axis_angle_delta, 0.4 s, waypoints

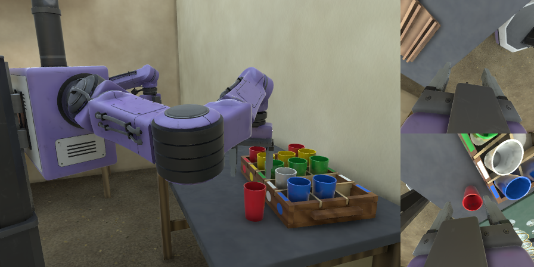R 377 -390 117, 0 0 -100, 58 -81 -1, 75. L 512 332 129, 0 0 -100, -96 -26 0, 74. Base. Camera -138 -830 384, 61 75 -24, 77 -63 -3

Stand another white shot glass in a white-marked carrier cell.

right position: 3.7 16.0 0.0; rotation: -0.01 -0.01 -1.00 13.4
left position: 0.0 0.1 0.0; rotation: -0.90 0.44 0.02 0.1
base: 0.0 0.0 0.0
